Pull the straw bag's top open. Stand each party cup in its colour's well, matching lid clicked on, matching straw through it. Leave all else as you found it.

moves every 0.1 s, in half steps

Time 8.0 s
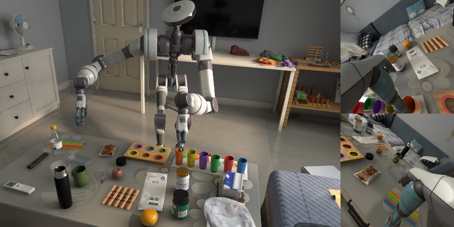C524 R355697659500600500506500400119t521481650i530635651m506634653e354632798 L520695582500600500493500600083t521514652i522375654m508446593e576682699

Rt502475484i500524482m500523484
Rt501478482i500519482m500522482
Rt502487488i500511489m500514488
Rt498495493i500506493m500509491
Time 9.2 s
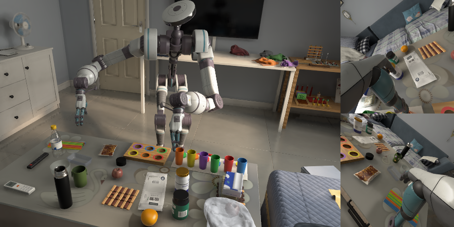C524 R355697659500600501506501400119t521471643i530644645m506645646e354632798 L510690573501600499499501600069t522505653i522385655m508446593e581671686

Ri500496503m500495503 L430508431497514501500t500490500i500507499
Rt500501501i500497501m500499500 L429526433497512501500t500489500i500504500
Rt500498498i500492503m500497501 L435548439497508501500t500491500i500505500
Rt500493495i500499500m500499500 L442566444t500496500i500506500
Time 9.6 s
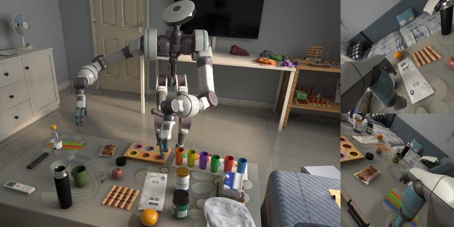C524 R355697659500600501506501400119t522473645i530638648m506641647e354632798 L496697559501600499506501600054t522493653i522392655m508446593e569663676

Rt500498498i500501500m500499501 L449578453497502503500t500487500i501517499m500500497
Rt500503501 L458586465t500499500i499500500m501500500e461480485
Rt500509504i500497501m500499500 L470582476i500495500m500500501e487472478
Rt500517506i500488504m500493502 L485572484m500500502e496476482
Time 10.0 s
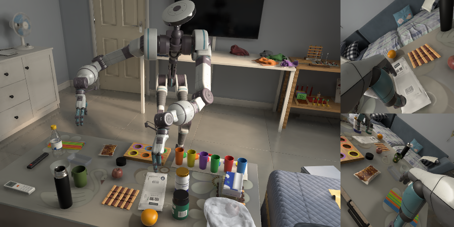C524 R355697659500600501506501400119t521476645i530638648m506640648e354632798 L488714552500600498507502600050t522490654i521394655m508446593e559657672

Rt500501501i500501500m500501500 L492558493i500497500e496490492
Rt500502501i500499500m500499500 L496540499e499496497
Rt500493498i500507497m500504499 L498520499e501498498
L500508500
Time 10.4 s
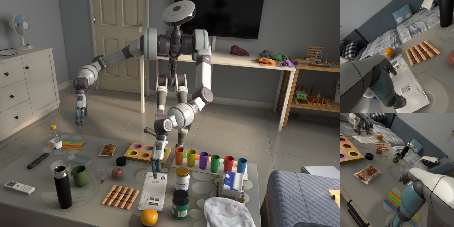C524 R355697659500600500506500400119t521479647i530638648m506640648e354632798 L488721551500600498507502600052t522491653i521393655m508445593e559655671

Ri500504499
hold
hold
L500508500
L502520501e501498498
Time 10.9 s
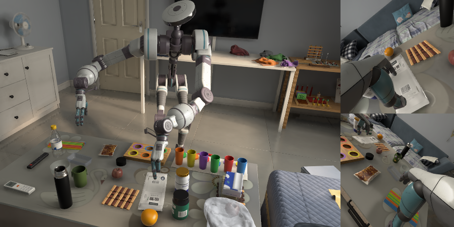C524 R355697659500600500506500400119t521476646i530640647m506641648e354632798 L488723551500600498507502600052t522492653i521393655m508445593e559656671

L501536503e502494494
L503546503e499496497
L503550503e494498498
L501542503e495494496
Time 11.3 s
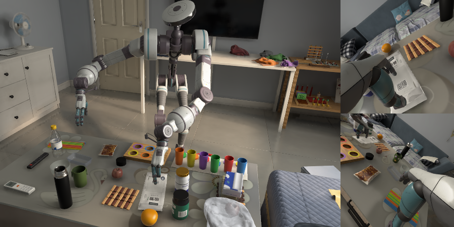C524 R355697659500600500506500400119t521476646i530640647m506641648e354632798 L488732552500600498507502600052t522492653i521393655m508445593e558655670

L499532502e496490492
L500524500e496490494
L500518500e496492494
L502520501t500499500e497494497
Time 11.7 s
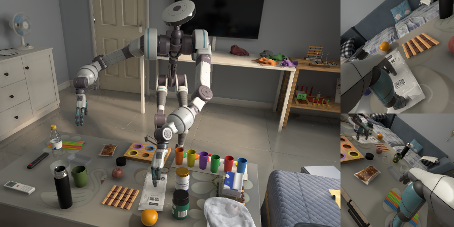C524 R355697660500600500506500400119t521476646i530640647m506641648e354632798 L488736552500600498507502600053t521492653i521393655m508445593e557652668

L502522501e498500499
hold
Lt501498500
hold
Lt502498500
hold
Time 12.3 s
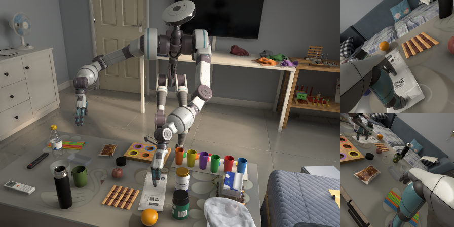C524 R355697660500600500506500400119t521476646i530640647m506641648e354632798 L488736552499600499507501600053t520492653i521393655m508445593e556651668

L504516501
L504512501t502496501i500501500
Lt501493501i500505500
hold
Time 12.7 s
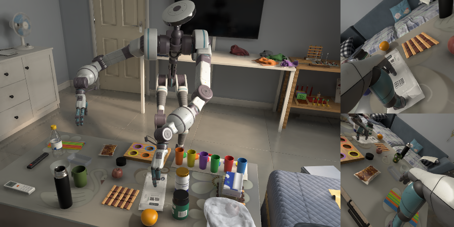C524 R355697660500600500506500400119t521476646i530640647m506641648e354632798 L488736552499600499507501600051t521492653i521394655m508445593e557651668

Lt500494500i500505500
L503512499i500505500
Lt501495500i500505500
Lt501495500i500505500
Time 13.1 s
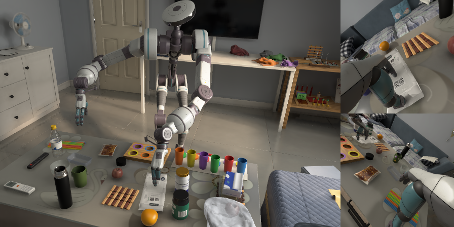C524 R355697660500600500506500400119t521476646i530640647m506641648e354632798 L488736552499600499507501600046t520489653i521400655m508445593e557651668

Lt501494500i500505500
Li501505500
Lt501494500i501505500
Lt501494500i501505500
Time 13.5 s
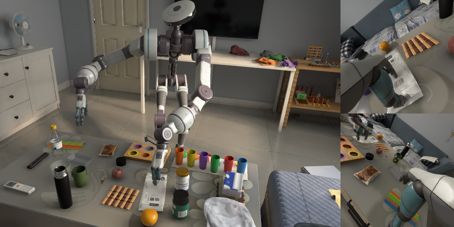C524 R355697660500600500506500400119t521476646i530640647m506641648e354632798 L488736552499600499507501600041t521487653i522405655m508446593e557651668

Li500505500
Lt500494500i500505500
Lt500494500i500505500
Li500505500
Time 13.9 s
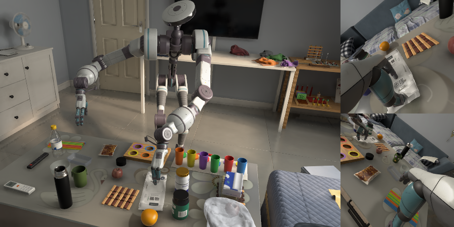C524 R355697660500600500506500400119t521476646i530640647m506641648e354632798 L488736552499600499507501600035t521484653i522410655m508446593e557651668

Lt501495501i501506500
Lt501495501i501506500
Lt501494500i501506500
Li500505500
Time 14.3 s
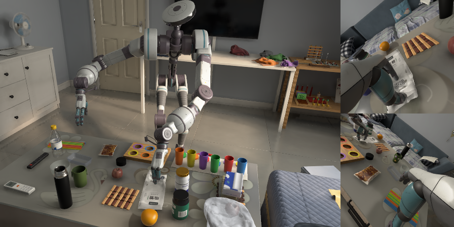C524 R355697660500600500506500400119t521476646i530640647m506641648e354632798 L488735552499600499507501600030t521481653i523416655m508446593e557651668

Lt500493500i500505500
Lt500494500i500506500
Li501506500
Lt501494500i501506500
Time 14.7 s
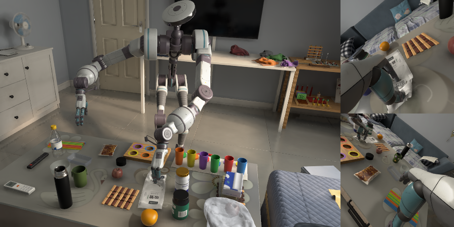C524 R355697660500600500506500400119t521476646i530640647m506641648e354632798 L488735552499600499507502600022t521477653i523422655m508446593e557651668

Lt501494500i501506500
Lt501494500i501506500
Lt500494500i500506500
Lt500494500i501507500
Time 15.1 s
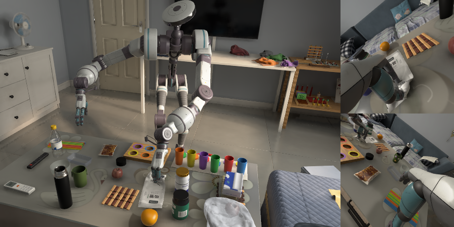C524 R355697660500600500506500400119t521476646i530640647m506641648e354632798 L488735552499600498507502600015t521472653i524428656m508445593e558651668

Lt500494500i501507500
Lt500493500i501508499
L504514501t500493500i501507498
Lt500492500
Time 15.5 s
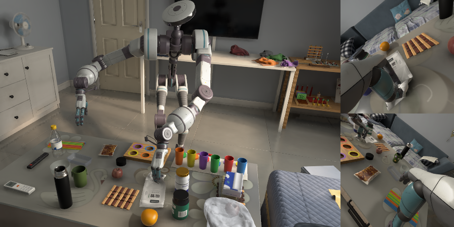C524 R355697660500600500506500400119t521476646i530640647m506641648e354632798 L488735552499600498507502600005t521467654i525437655m508445593e558651668

Lt500492500
Lt500492500
Lt500492500
Lt500491499
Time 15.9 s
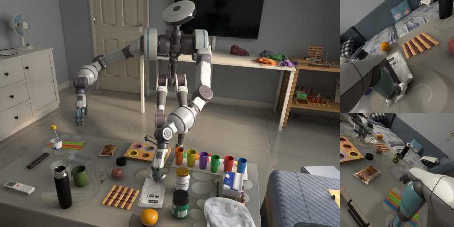C524 R355697660500600500506500400119t521476646i530640647m506641648e354632798 L488735552499600498507502600000t521461654i526438654m508446593e558651668

Lt501491499
Lt501491499i500497501
Lt501494499
Lt502486496i502510497m500500498
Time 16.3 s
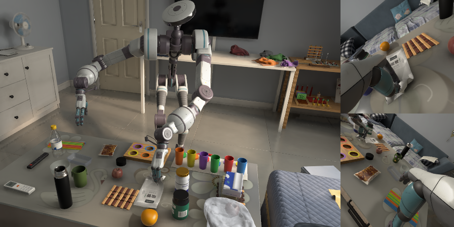C524 R355697660500600500506500400119t521476646i530640647m506641648e354632798 L488735552499600498507502600000t521455654i525435655m508445593e558652668

Lt503475491i504524490m500501496
Lt504465485i506535483
Li506535482m500500496
Lm500500496
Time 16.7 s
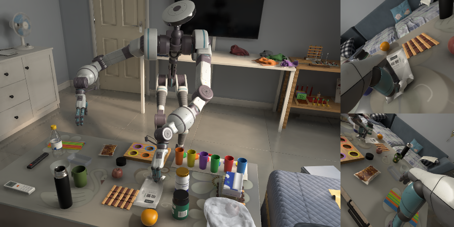C524 R355697660500600500506500400119t521476646i530640647m506641648e354632798 L488735552499600498507502600000t521454654i525436655m508446589e558652668

Lt505464484m500500496
Lm500500496
Lm500500496
Lm500500496
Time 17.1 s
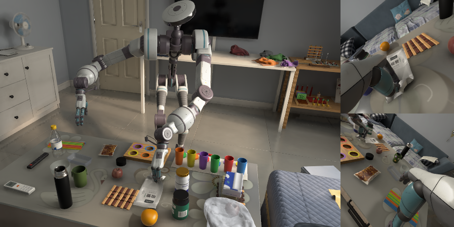C524 R355697660500600500506500400119t521476646i530640647m506641648e354632798 L488735552499600498507502600000t521454653i525436655m508446584e558652668

Lm500500496
Lm500499497
hold
Lm500498499
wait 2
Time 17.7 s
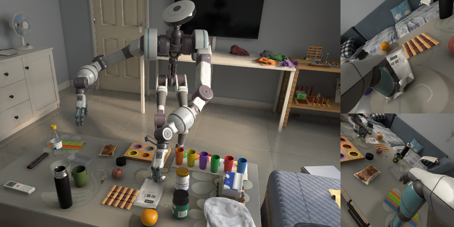C524 R355697660500600500506500400119t521476646i530640647m506641648e354632798 L488735552499600498507502600000t521454653i525436655m508444579e558652668

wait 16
R508498490501500496500 L503508499
R520496482501500492500 L501502496
R535490468501500485500 L500488494
R550486459501500479500 L500472489
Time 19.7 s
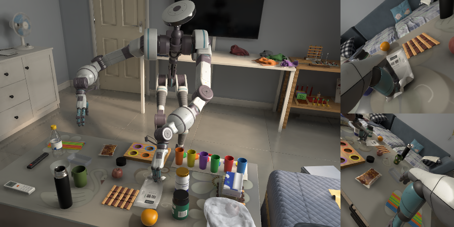C524 R360696656506600501506501400119t521476646i530640647m506641648e353632794 L488735551500600498507502600000t521454653i525436655m508444579e558651668

R563480447502500473500 L499454480
R571480441500500470500 L499442474e499468480
R575478436501500468500 L498434465e497448469
R577478437502500467500 L496430458e493430461
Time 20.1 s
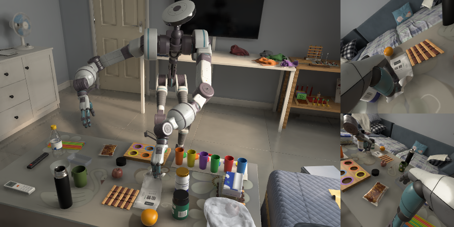C524 R375691644527596502507501400119t521476646i530640647m506641648e350631781 L488723546500600497507503600000t521454653i525436655m508444579e558645664

R576478434502500467500 L497426456e488420457
R575480436502502467500 L495424456500502500500e485414460
R577480437499502468500 L498420454500506500500e483420466
R577480437499500468500 L500416455502510501500
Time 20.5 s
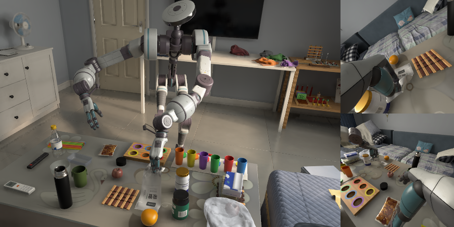C524 R392686630548587504506501400119t521476646i530640647m506641648e348632766 L487707536500600497509503600000t521454653i525436655m508444579e555627655

R578480435500500466500 L499410457502516501500
R578480435500502466500 L496406458500520500500
R579482436502502467500 L499404463500522500500e481436482
R579482436501500468500 L499402470500524500500e483434483
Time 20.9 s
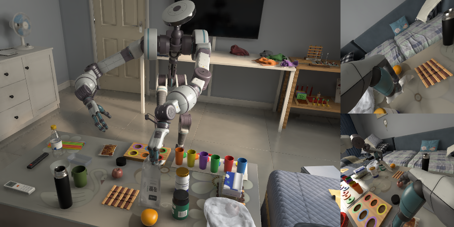C524 R410681617568573505507501400119t521476646i530640647m506641648e352641752 L486687528499600498522502598000t521454653i525436655m508444579e550615652

R579482436499500468500 L501402481500528500500e501444485
R579482436499502468500 L501408496500532500500e524454488
R579482436502502467500 L505412515500534500500e556456487
R579482436502502467500 L503414531503534499500e567464491
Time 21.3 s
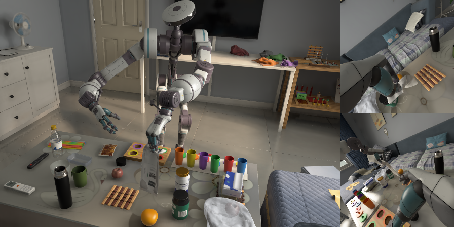C524 R427676603583555506507501400119t521476646i530640647m506641648e364655738 L486667526500600498544502590000t520454653i525436655m508444579e555604649

R581484438501502468500 L507422543503536499500e572476491
R578484439500502470500 L505428551504538501500e570482496
R570484445500502472500 L508442559504538501500
R561488452501502475500 L507454567503536499500
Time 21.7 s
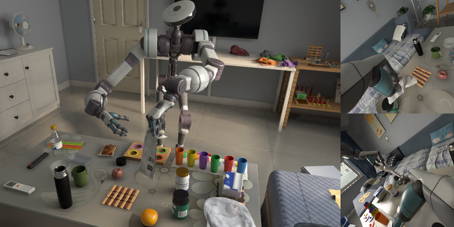C524 R444672590593535506507500400119t521476646i530640647m506641648e378666725 L487651536500600499566501575000t520454653i526436655m508444579e571600648

R543492465503502482500 L509472578503536499500
R527494478500500489500 L509482584504538501500
R512496490500500496500 L510490587504538501500e564516511
L508492586504538501500e555522514
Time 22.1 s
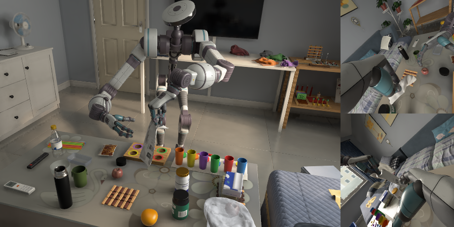C524 R451670584596526507507500400119t521476646i530640647m506641648e385670720 L489646553500600498584501555000t520454653i526436655m508444579e586602651

L508492586504538500500e546526515
L508492586503538499500e542524514
L508492586503536499500e542516514
L508492586504536500500e536514513
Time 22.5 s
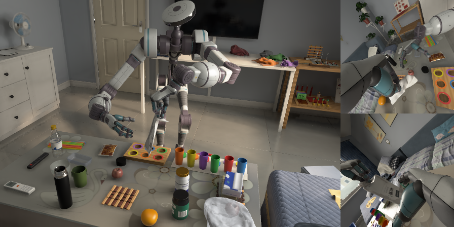C524 R451670584596526506506500400119t521476646i530640647m506641648e384670720 L491644571500600498595501530000t520454653i526436655m508444579e596607654

L509490578504534500500e528508510
L507494567504528500500
L505498549503520499500
L503502531503514499500
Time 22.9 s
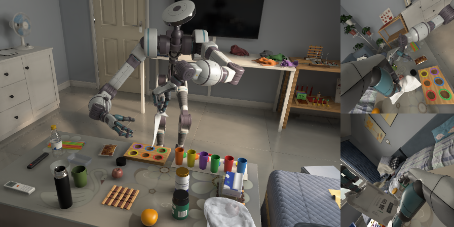C524 R451670584596526506506500400119t521476646i530640647m506641648e385670720 L492642585500600499600500509000t519454653i526436655m508444579e602608656

L503502516
hold
L500500500
hold
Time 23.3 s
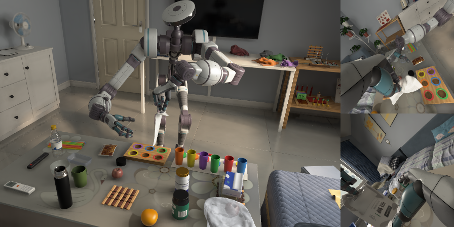C524 R451670584596526506506500400119t521476646i530640647m506641648e385670720 L492642587500600500600500506000t519454653i526436655m508444579e602609656

hold
hold
Rt500502502i500496502m500498502 L504502500503498503500
R500498500t500506504i500493504m500494504 L509502499506494507500
R500498500501500498500t500509506i500490506m500491506 L515506499509490510500
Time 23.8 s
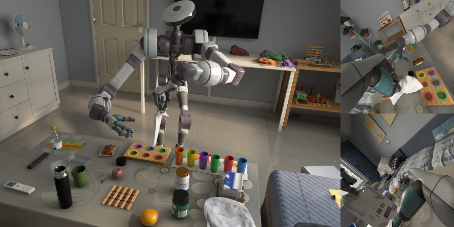C524 R451670584596526506506500400119t521478648i530637649m506639650e384670720 L493642587498600502600502509000t519454653i526436655m508444579e603610657

R500496500t500511505i500490505m500489504 L520508499511486515500
R499494502499500497500t500512504i500489504m500489503 L526510499516482519500
R497492501499500497500t500512502i500488502m500489501 L530510499519480522500
R498494499t500509501i500491500m500490501 L530512500519478522500
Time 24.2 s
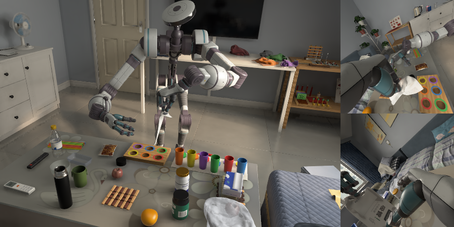C524 R451669585597524506506500400111t521492653i530622656m506625655e385671720 L497643588484598512597513522000t519454653i526436655m508444579e609616661

R498494499501500498500t500504500m500489500 L530512499519478522500
R498492499t500503500i500494499m500489500 L530512499519478522500e537534531
R497494501501500498500t500505500i500493500m500489500 L532514499519478522500
R498492499500500496500t500508500i500490500m500489500 L532512501519478522500
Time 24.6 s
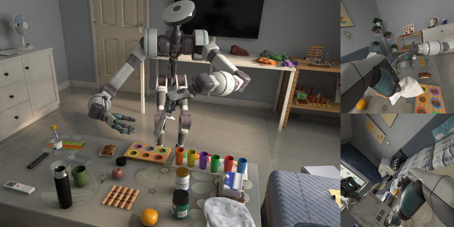C524 R450667584597523506506500400093t522499653i530613655m506611655e385670720 L503646588466592521589524540000t519454653i526436655m508444579e617624667

R498494499t500510500i500490500m500489500 L532512501519478522500
R498494499t500511500i500490500m500489500 L530514500519478522500
R497494501501500498500t500511500i500491500m500495500 L530514500521478523500
R499494502t500510500i500496500m500495500 L529514502521478525500
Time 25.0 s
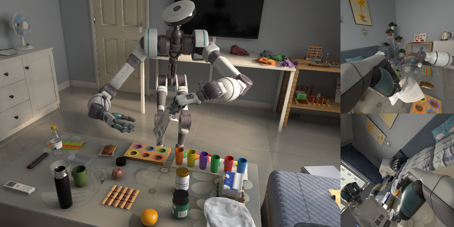C524 R450666585598521506506500400068t521511654i529600655m506599655e385670720 L509648588448581527576530557000t520454653i526436655m508444579e624633675

R500494500501500498500t500509500i500496500 L531514503519478524500
R498492499500500496500t500505499i500494499m500495499 L531514503519478522500
R498492499t500499500i500498500m500499500 L530514500519478522500e530530541
R497494501501500498500t499500500 L529514502519478522500
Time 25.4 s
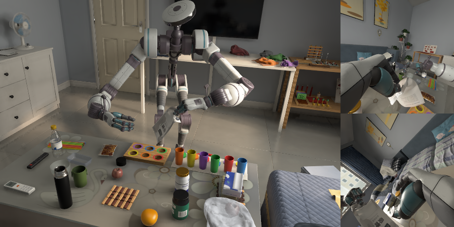C524 R450664585598519506506500400055t522519653i529594655m506595654e385671720 L515650589431566528560532573000t519453653i526436655m508444579e630641684

R497494501501500498500t500502500i500501500m500501500 L529516502519478522500
R498492499t500503500 L528514504519478522500
R498494499499500497500 L528514504519478522500
R498492499 L528516504519478522500
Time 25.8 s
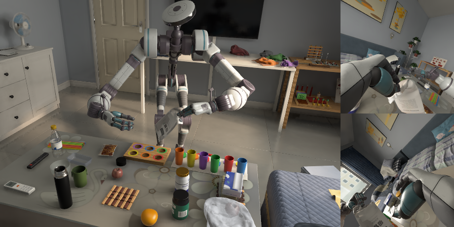C524 R449663585598518506506500400055t521520653i529595655m506596654e385671720 L520652589417550524542529586000t519453653i526436655m508444579e635647694

R497494501501500496500 L528516504519478524500
R498492499 L528514504519478524500
R498494499501500498500 L528514504521478523500
R498494499499500497500 L528514506521478523500
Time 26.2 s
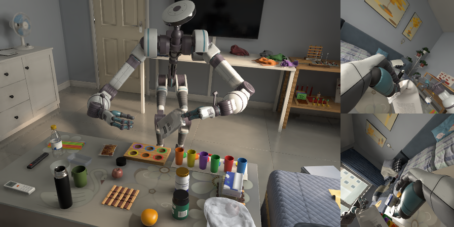C524 R449661585598516506506500400055t521520653i529595655m506596654e385671720 L526654589407533515523521595000t519453653i526436655m508444579e639653704

R497494501 L528514506519478522500e517518545
R499496502501500498500 L526516505519478522500e518516543
R498494499501500498500 L526514505519478522500e514516542
L521514506518480522500e511516538
